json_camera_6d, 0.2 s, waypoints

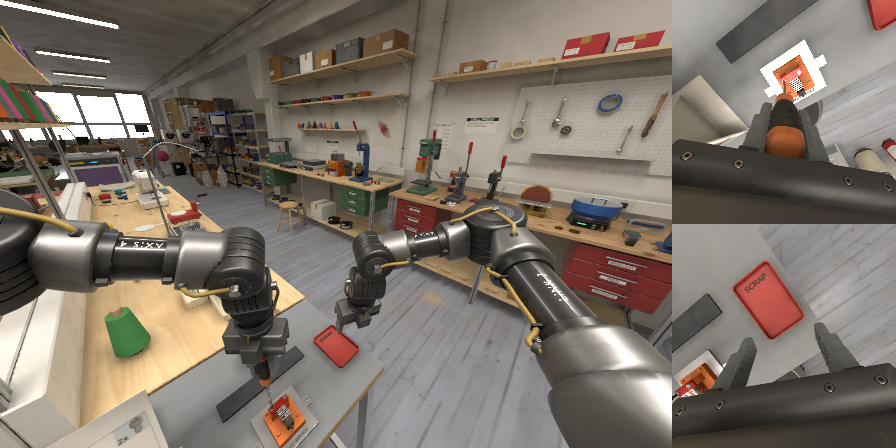R 46 290 645, -11 75 65, 93 -15 33, 70. L -151 302 469, 0 91 40, 100 1 0, 29. Base. Camera 673, 0 -92 -40
{"right": {"position": [0.046, 0.290, 0.645], "rotation": [-0.350, -0.639, 0.685, 0.930, -0.152, 0.334], "gripper": 0.070}, "left": {"position": [-0.151, 0.302, 0.469], "rotation": [0.005, -0.404, 0.915, 1.000, 0.005, -0.003], "gripper": 0.029}, "base": [0.000, 0.000, 0.000]}

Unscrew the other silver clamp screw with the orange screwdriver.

{"right": {"position": [0.047, 0.291, 0.645], "rotation": [-0.346, -0.642, 0.684, 0.931, -0.143, 0.337], "gripper": 0.070}, "left": {"position": [-0.152, 0.304, 0.471], "rotation": [-0.485, -0.353, 0.800, 0.875, -0.191, 0.445], "gripper": 0.000}, "base": [0.001, 0.000, 0.000]}
